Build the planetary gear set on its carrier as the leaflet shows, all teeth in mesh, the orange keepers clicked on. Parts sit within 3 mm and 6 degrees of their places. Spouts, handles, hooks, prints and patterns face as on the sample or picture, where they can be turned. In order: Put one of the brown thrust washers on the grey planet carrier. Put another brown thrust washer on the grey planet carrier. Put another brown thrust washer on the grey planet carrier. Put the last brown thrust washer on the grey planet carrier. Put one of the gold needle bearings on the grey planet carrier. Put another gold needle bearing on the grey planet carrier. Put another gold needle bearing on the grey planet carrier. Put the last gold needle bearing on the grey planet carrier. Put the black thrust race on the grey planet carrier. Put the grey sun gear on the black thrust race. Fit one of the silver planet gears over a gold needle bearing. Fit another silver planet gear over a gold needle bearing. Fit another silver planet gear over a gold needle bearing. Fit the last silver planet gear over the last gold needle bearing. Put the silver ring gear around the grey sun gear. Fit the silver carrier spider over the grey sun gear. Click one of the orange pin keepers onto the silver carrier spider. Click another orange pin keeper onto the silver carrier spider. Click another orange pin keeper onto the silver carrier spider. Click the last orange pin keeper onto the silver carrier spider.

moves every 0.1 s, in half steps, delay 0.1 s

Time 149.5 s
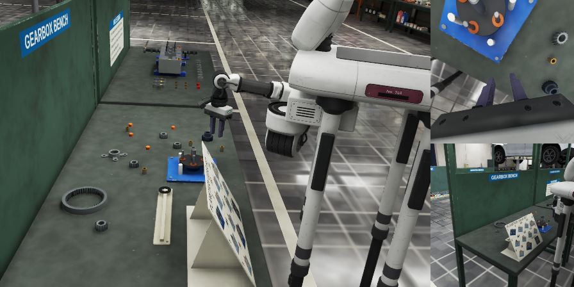C525 R521675650500600498426501567032e610632647

R537538594
R528556571
R516560543
R507548520
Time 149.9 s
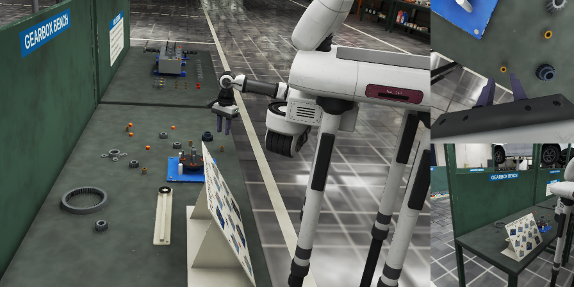C525 R529682668500600499426501567032e615632644

R501528504
R500516500
R499508498
R499504498
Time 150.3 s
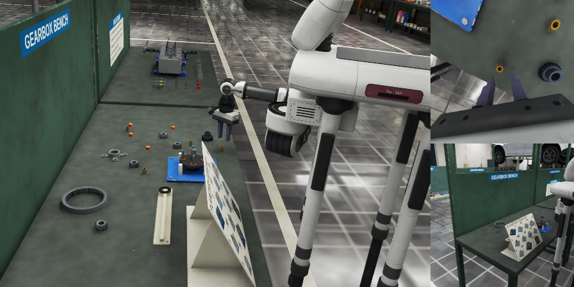C525 R530690671501600499426501567032e615635644

hold
hold
R500500500
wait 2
R498514494
R496530488
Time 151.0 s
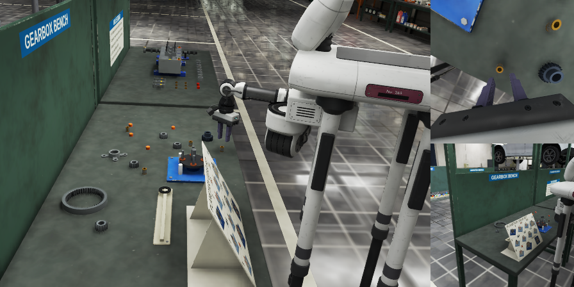C525 R529690671500600499426501567032e615635644

R494548485
R496554488
R498548491
R500532497
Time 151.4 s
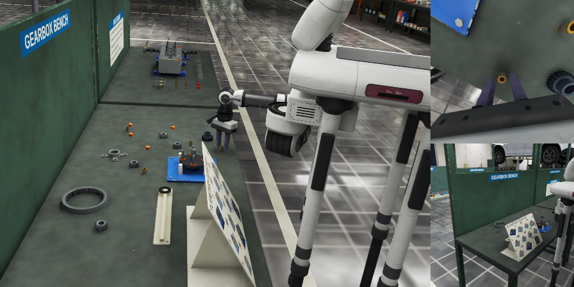C525 R529699668501600499426501567032e615639644

R500518500
R498510501
hold
hold
R500506500500500500479
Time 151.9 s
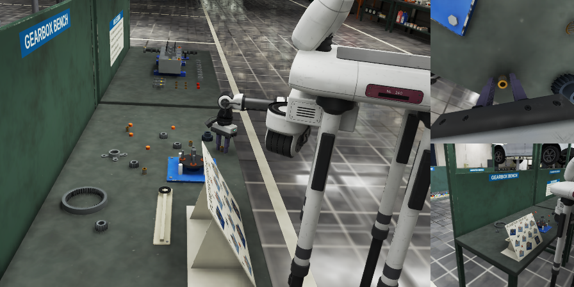C525 R529703668500600499426501567032e615641644

hold
hold
hold
hold
